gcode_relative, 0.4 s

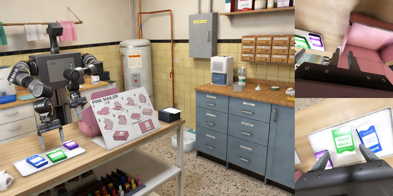R 732 -359 76, 25 -1 -97, -6 -100 -1, 93. L 593 -102 125, 50 -1 -87, 0 100 -1, 26. Base. Camera 1968 -766 643, -72 64 -28, 68 73 -5

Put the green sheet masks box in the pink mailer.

T1 G91 G1 X0.0 Y-0.4 Z-2.2
T2 G91 G1 X-0.1 Y-0.2 Z1.9
